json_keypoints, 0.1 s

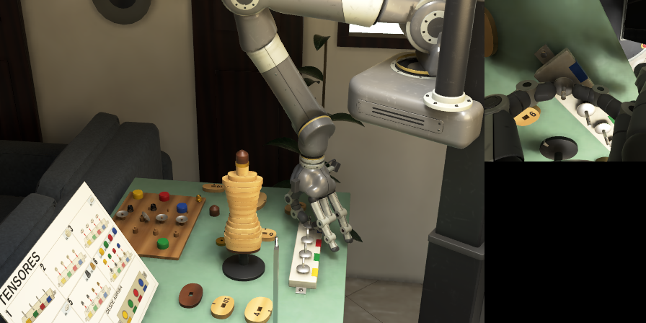R 294 68 36, 0 0 -100, -98 19 0, 20, tips 0 -24 158, 30 104 172, 0 19 160, -30 113 167. Base. Camera -520 1336 981, 56 -69 -45, -78 -63 -1
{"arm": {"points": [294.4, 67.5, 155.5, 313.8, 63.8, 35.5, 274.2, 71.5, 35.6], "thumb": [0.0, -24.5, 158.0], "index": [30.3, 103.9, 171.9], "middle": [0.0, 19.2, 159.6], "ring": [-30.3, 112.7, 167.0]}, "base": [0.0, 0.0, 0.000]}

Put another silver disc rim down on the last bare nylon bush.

{"arm": {"points": [294.4, 67.6, 152.1, 306.8, 65.3, 32.1, 281.4, 70.2, 32.1], "thumb": [0.0, -21.0, 156.8], "index": [30.3, 103.8, 172.0], "middle": [0.0, 15.7, 157.8], "ring": [-30.3, 112.9, 167.0]}, "base": [-0.2, 0.0, 0.000]}
